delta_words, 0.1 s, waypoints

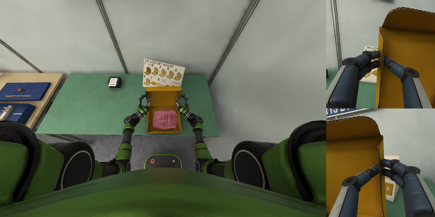R 140 719 495, -18 -23 96, 98 -4 18, 0, tips 0 -7 143, 12 9 144, -12 8 144. L -135 718 494, 18 -23 96, 98 4 -17, 0, tips 0 7 144, 12 -7 144, -12 -7 144. Base. Head 0 62. Camera 993, 0 88 47, 100 0 0

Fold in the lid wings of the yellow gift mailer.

R right 5 down 1 away 1 tipaway 1 ccw 3 tipright 1t500513493i500486493m500486494 L left 5 away 1 tipaway 2 cw 3 tipleft 1t500486492i500515492m500514494 B499500500 E503500
